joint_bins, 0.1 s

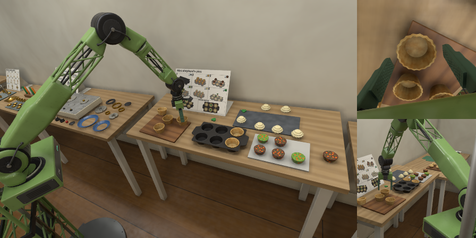R joints -3 55 96 0 29 28, 914 46 70, 0 0 -100, -41 -91 0, 90. Torso joints 816. Base. Camera 463 -936 822, 32 75 -58, 84 -50 -18

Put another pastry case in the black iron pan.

128 129 128 128 127 128 221 128 128 128 128
